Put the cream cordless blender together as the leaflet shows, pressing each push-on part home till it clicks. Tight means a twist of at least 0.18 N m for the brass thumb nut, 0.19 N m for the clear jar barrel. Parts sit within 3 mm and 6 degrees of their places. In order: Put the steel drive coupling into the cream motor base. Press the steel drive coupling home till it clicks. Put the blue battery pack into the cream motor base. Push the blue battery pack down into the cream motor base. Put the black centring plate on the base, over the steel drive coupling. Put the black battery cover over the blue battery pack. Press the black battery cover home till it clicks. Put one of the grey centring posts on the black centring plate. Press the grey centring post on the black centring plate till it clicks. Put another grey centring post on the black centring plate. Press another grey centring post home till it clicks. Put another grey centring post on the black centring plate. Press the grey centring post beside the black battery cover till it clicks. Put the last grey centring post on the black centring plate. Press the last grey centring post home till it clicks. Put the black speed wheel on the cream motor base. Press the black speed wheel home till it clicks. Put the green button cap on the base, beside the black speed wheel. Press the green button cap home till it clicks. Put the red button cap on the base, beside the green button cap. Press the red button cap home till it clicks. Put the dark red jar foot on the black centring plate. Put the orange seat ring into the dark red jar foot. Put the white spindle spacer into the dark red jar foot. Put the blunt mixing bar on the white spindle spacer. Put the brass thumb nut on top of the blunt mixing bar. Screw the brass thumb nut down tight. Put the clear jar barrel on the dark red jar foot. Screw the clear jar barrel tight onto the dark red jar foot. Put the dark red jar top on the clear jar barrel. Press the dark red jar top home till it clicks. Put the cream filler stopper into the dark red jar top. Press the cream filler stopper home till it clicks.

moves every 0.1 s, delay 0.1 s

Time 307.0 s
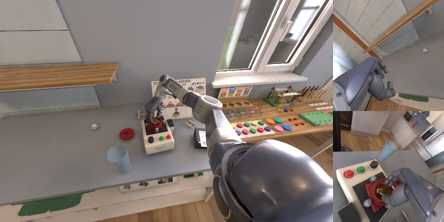C539 R482623385500600500427500431030t515524624i524569626m507569626r490541566l479539559e541571343 L374578279479594526559534426015t517475606i517432608m506456574r490460566l479461559e388595193 E467539

hold
R501501499t500501500i500497500m500498500
R501501499t500505500i500494500m500494500
R501501499500501500500i500494500
R501500499500503500500t500504500i500494499m500494499
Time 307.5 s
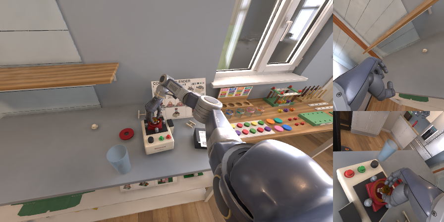C539 R482624385500600500427500432024t515527624i524565626m507566626r490541566l479539559e541572343 L374578279479594526559534426015t517475606i517432608m506456574r490460566l479461559e388595193 E467539

R501499499500510500500t500499500i500493499m500494499
R501499499500519500500t500501500i500498500m500499500
R502499499501533500500t501508498i499497499m499497499r500500499l500500499e542509493
R502500500501544500500t502517496i499495498m499494497r500500497l500500497
R502499500500548501500t502520494i498491497m499491496
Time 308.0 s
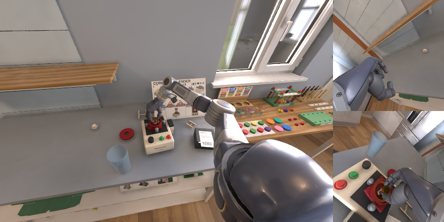C539 R482624385501600500406501465019t515529624i524562626m506563626r490541565l479539559e554575342 L374578279479594526559534426015t517475606i517432608m506456574r490460566l479461559e388595193 E467539

R501499499500547501500t502517495r500500497l501500497e538500486
R500499499500543501500t502517495i498489497m500490496r500500497l501501498
R500499499500539501500l501501498e518483495
R500499499500538500500t503517495r500500497l500500498e511481498
R501499499500538500500l500500498e502500499
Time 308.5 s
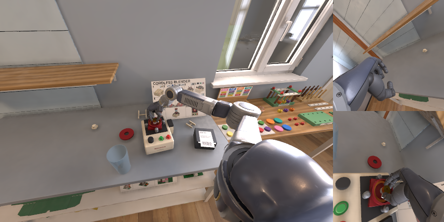C539 R482624385500600500411500546017t514530624i525562626m506562625r490540561l479540555e572573336 L374578279479594526559534426015t517475606i517432608m506456574r490460566l479461559e388595193 E467539

R501499499500539501500r500500497l500500498
R500499499500541500500
R500499499499544500500m500491496r499501498l500501498
R500499499500547500500
R500499499500549500500
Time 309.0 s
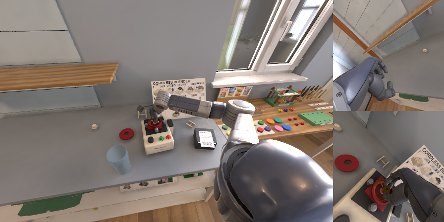C539 R482624385500600500469500595017t514530624i525562626m506562625r490541557l479541552e568572337 L374578279479594526559534426015t517475606i517432608m506456574r490460566l479461559e388595193 E467539

R500499499500548500500r500501499l500501499e456500513
R500499499500543500500
R500499499500532499500
R500499499499517499500t505518494r500502499
R501499499
